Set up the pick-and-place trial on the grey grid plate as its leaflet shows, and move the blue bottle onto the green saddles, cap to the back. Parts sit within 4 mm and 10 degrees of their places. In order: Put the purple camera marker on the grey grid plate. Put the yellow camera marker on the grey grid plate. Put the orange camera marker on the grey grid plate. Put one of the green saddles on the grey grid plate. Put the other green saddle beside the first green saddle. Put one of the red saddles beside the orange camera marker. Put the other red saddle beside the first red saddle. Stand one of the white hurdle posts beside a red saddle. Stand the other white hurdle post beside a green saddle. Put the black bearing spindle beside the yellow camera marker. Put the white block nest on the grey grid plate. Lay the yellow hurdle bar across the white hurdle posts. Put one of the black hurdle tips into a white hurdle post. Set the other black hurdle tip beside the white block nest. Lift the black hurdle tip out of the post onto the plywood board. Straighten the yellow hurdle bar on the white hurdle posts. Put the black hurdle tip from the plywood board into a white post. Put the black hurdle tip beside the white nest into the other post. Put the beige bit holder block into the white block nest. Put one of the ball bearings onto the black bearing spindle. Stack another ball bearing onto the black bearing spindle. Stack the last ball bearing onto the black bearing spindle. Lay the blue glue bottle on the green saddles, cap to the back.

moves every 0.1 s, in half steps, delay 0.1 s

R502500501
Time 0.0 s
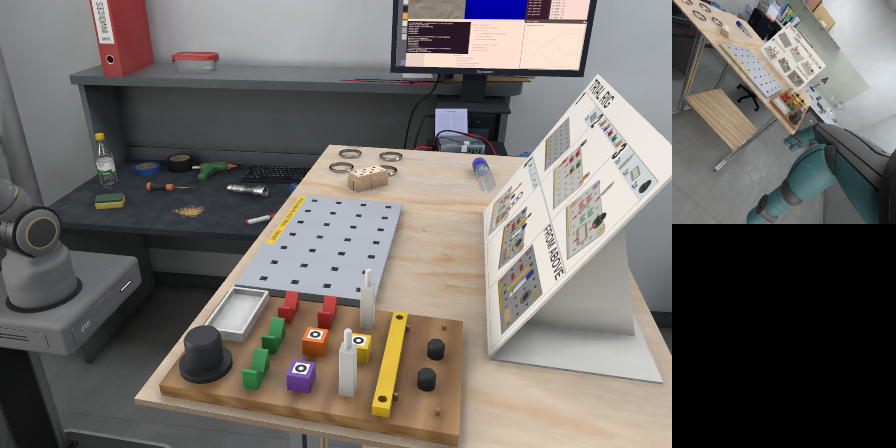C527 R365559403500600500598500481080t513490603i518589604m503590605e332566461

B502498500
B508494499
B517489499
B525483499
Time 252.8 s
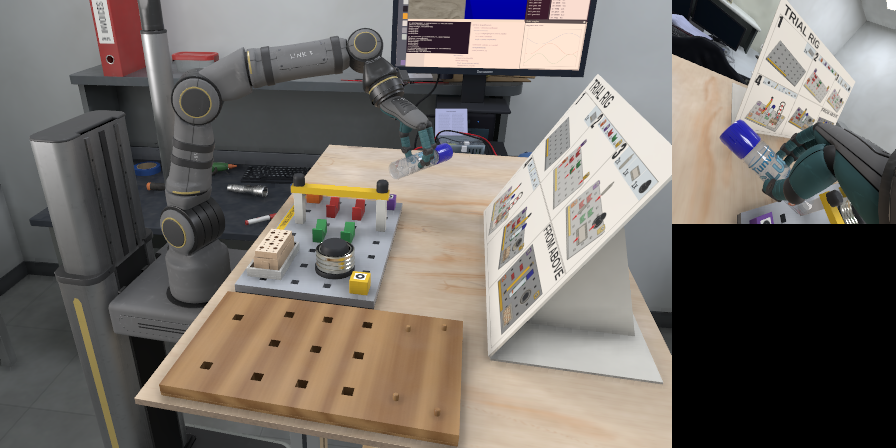C527 R535582480513599500553493416027t513518605i518558605m503558606e437557496

R416472422512552512500
R416470422513550510500
R416472422513550510500
R417472420513550510500
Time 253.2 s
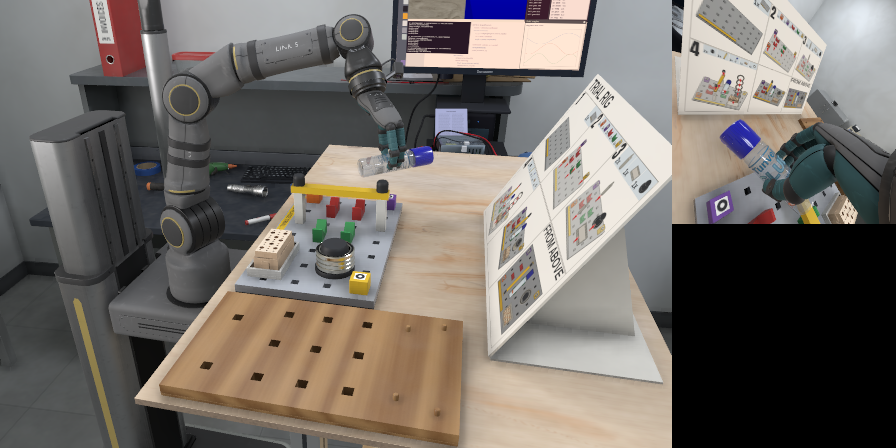C527 R522578469508600504528502404027t513518605i518558605m503558606e434556497

R415478420513550510500
R417488420510550511500
R424516430510550511500t503518495
R437548440510548511500
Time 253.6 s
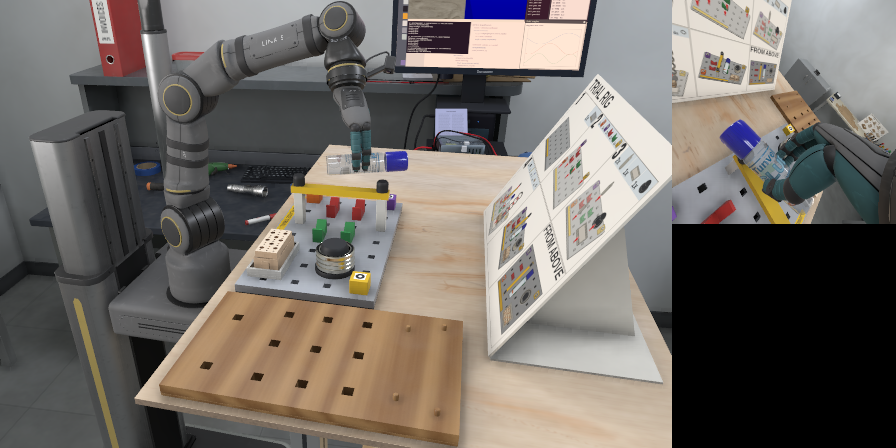C527 R508574457505599509502509400027t513518605i518558605m503558606e433556496

R457576458509538508500
R474592474507524505500
R488586488
R493570495t501517496m500494498
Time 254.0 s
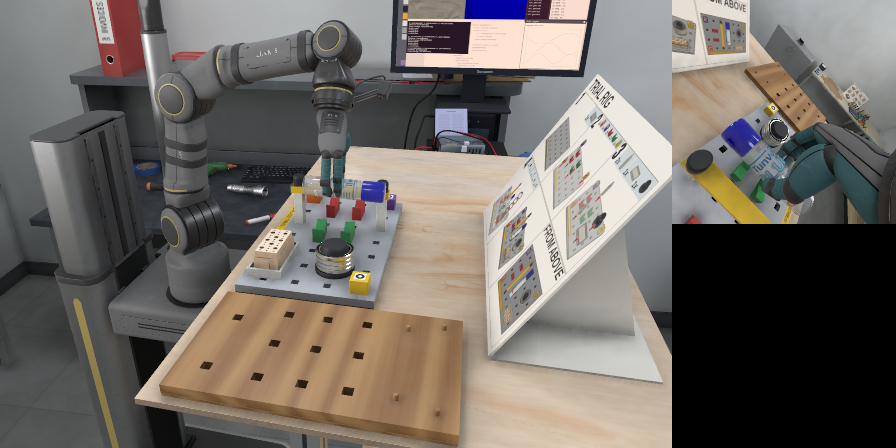C527 R500584449503599514480514403027t514519604i518558605m503558606e431556496

R497544497
R499524497
hold
hold
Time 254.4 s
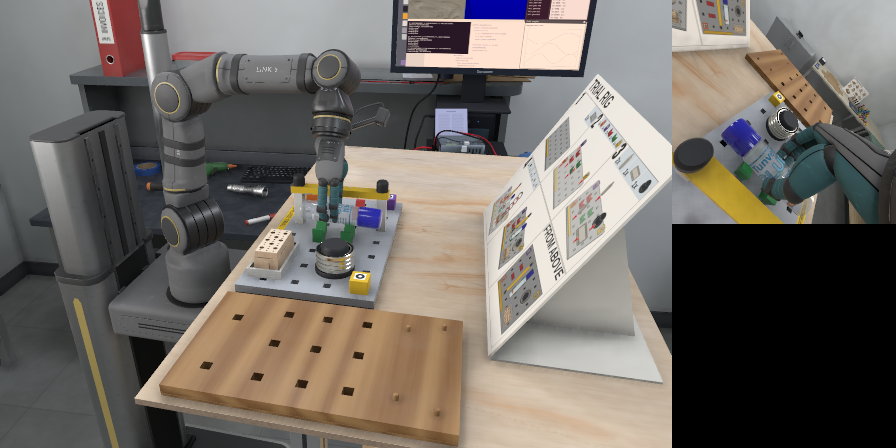C527 R499593449503599514478514404027t514519605i518558605m503558605e429556498

hold
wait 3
R501500498500498496500
R498502499499496493500t500517496i499489497m501494498
R498506499
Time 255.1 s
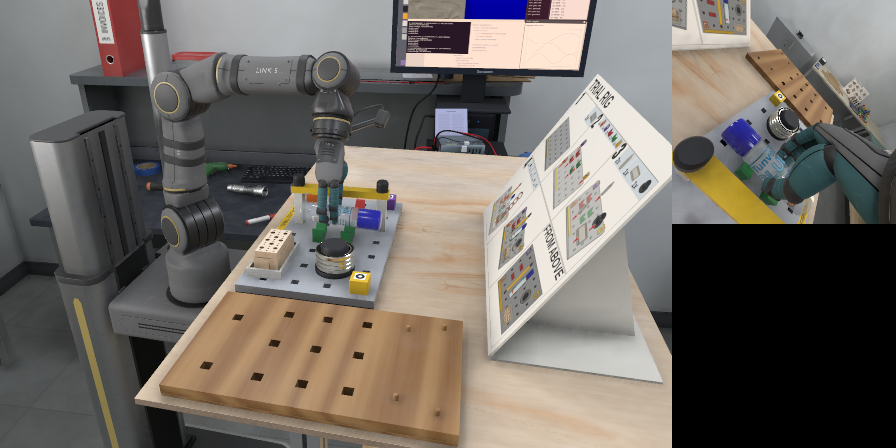C527 R499593449503599514478514404027t514519605i518558605m503558605e429556498

R498510499
R501512498
R501514498
R501514498
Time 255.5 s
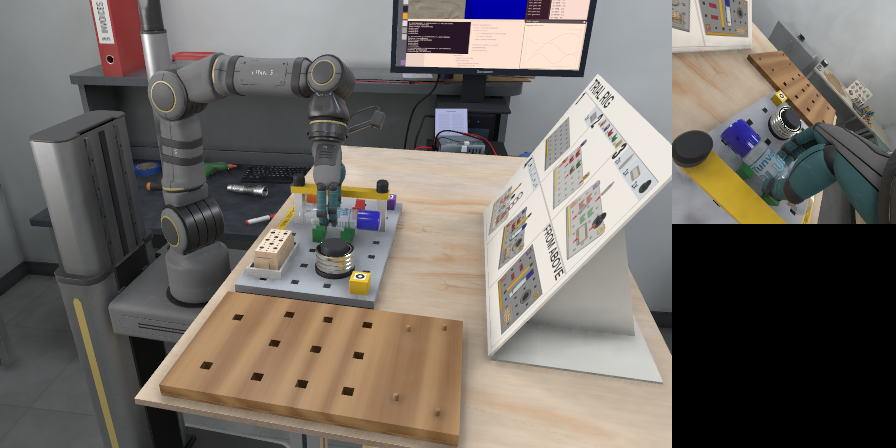C527 R499595449506599513480514403027t513519605i517558605m504558605e427556499

R501514498
hold
hold
hold
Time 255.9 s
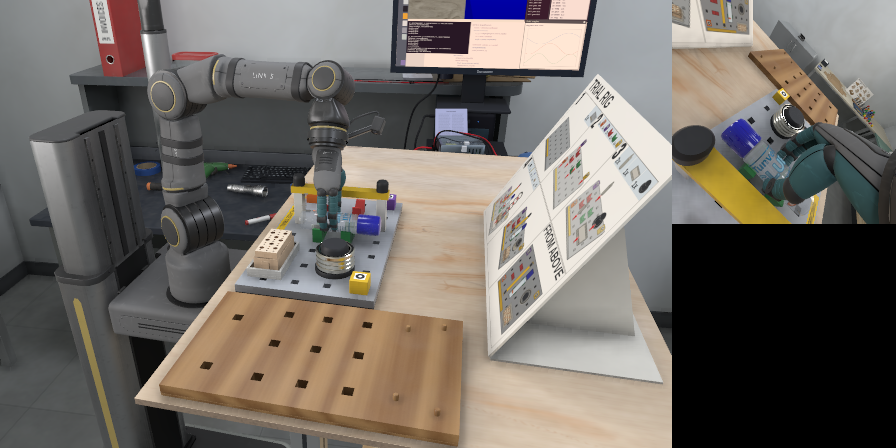C527 R499597449506599513480514403027t513519605i517558605m504558605e427556500

Rt500513497i500492498m500496498
Rt500504499i500497499m500499499
R501500498t500499500i500501500m500501500
Rt500499500i500501500m500501500
Rt500498500i500502500m500502500
R501496498t500498500i500503500m500503500
R500476496t500495500i500506500m500506500
R497450492t500495500i500506500m500506500
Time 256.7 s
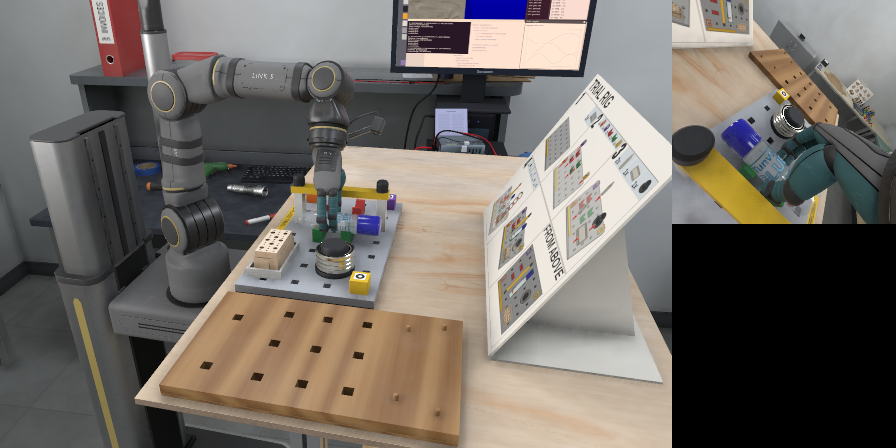C527 R499597449506599514480514403032t513516605i518560605m504561605e427556500

R497418488t499497500
R494394484
R487378484
R478374486
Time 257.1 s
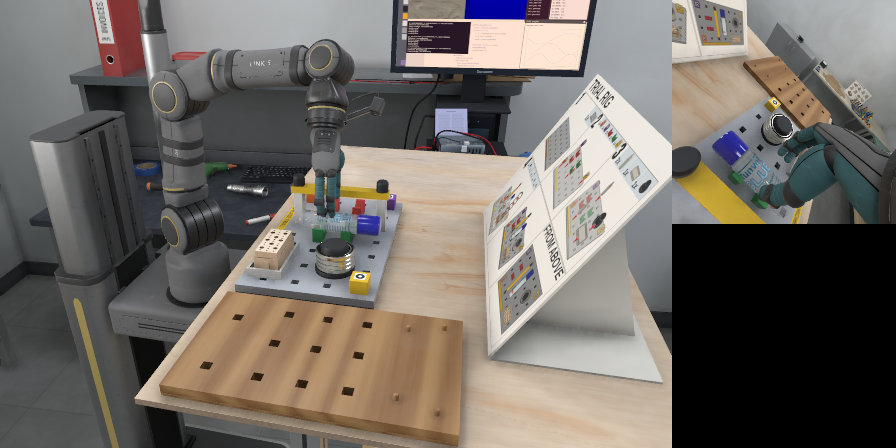C527 R498586447506599513480514403042t513512605i518566605m504566605e429556498

R461384494
R447404501
R440428507
R446452509
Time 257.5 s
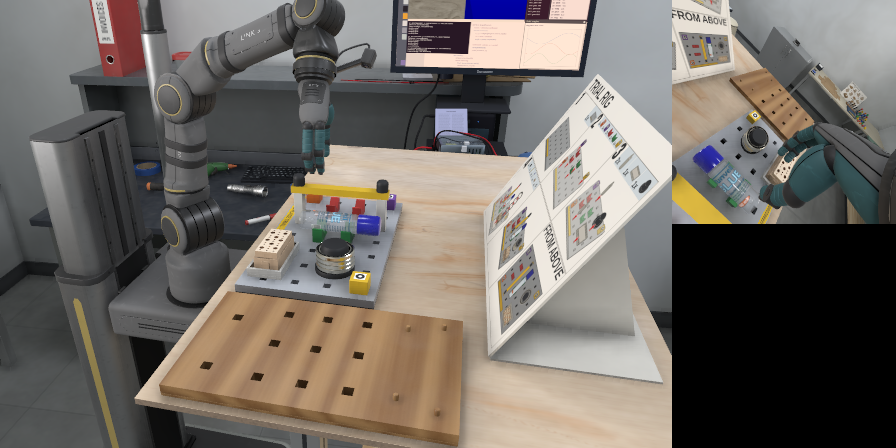C527 R493568446506599513480514403042t513512605i518566605m504566605e431556495

R463472506
R481486503500500500500
hold
hold
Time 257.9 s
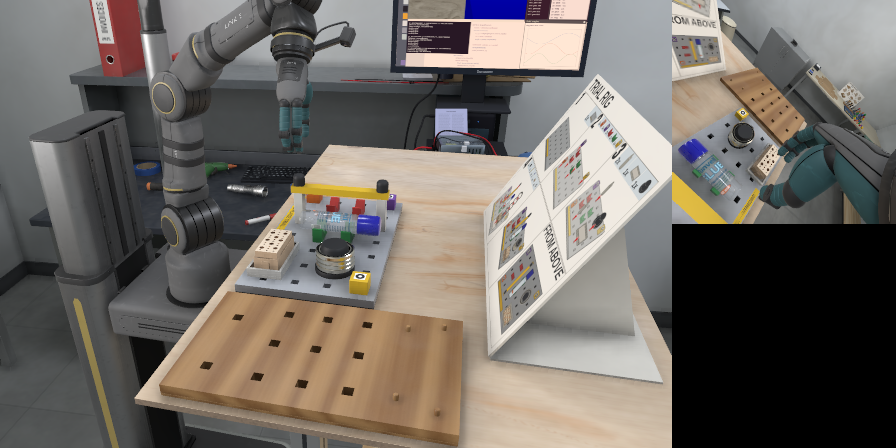C527 R486562447506599513480514403042t513512605i518566605m504566605e429556497

hold
hold
hold
hold
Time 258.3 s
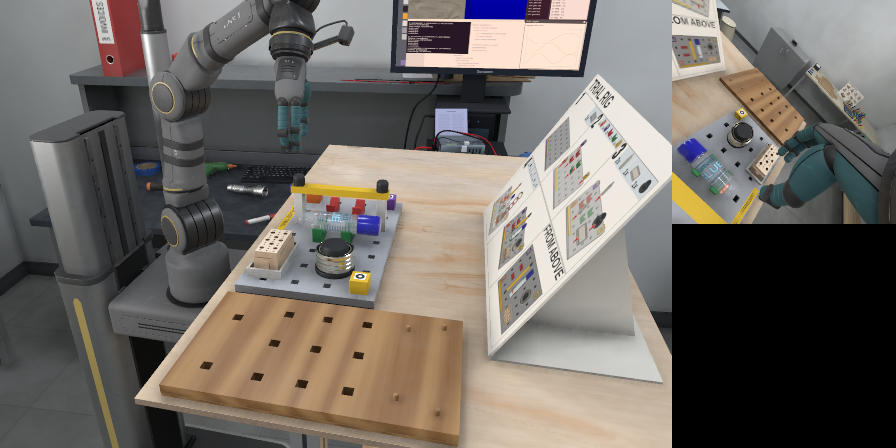C527 R486562447506599513480514403042t513512605i518566605m504566605e429556497

hold
hold
hold
hold
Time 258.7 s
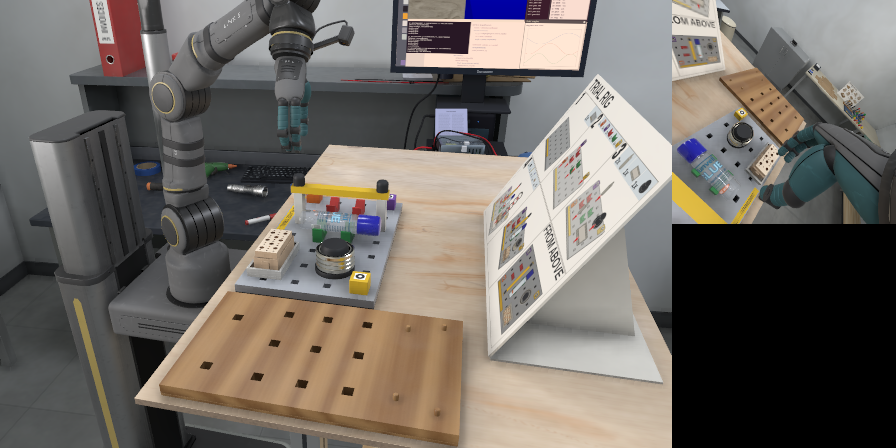C527 R486562447506599513480514403042t513512605i518566605m504566605e429556497

done
